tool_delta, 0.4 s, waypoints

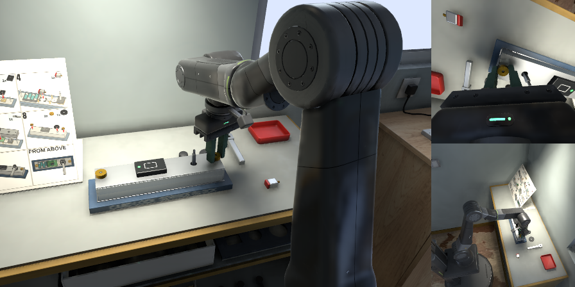R 36 498 658, 0 100 0, -75 0 -66, 24. Base. Camera 587, 4 58 82, 100 -7 0

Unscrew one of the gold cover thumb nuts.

R500500500500500475477 B500500500
